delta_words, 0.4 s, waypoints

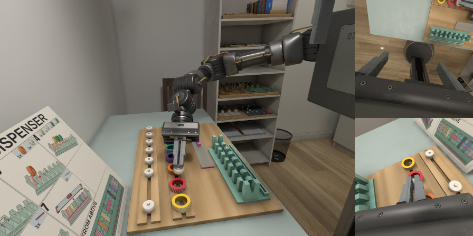R -9 310 445, -11 57 -81, -99 0 13, 6. L 226 -2 262, 0 100 0, -6 0 100, 110. Camera 389, -1 37 93, 100 4 0

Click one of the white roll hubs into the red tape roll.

R near 3 tipaway 0 close 5 L right 0
